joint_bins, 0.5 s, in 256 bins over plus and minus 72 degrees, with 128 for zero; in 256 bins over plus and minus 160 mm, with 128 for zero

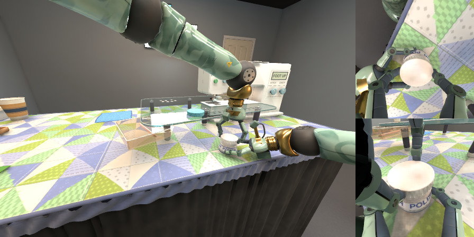R joints 59 13 -78 46 140 -54 -8, 463 64 13, -3 93 -37, 100 4 0, 40, tips 0 -28 96, 0 23 96. L joints 96 18 -118 74 -78 65 126, 459 63 46, 0 0 -100, 28 96 0, 40, tips 0 28 96, 0 -23 96. Torso joints 494. Camera 114 46 215, 82 46 -33, 49 -87 0

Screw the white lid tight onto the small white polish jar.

128 128 128 128 128 128 128 77 128 128 128 128 128 129 126 128 130 127 126 128 102 76 128 128 128 128 128 128 128
